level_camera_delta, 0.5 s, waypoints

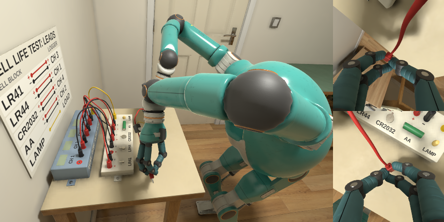R -29 439 631, -24 94 -25, -67 3 74, 0, tips 0 -7 144, 12 13 147, -12 0 144. L -3 454 363, 4 89 -45, 69 30 66, 0, tips 0 8 143, 12 -12 147, -12 1 143. Base. Camera 526, 5 55 83, 100 -8 0

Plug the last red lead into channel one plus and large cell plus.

R487479421480550513500t500510496i500483493m500496498 L450459493554475534500t500492496i500515494m500503498 B500500500
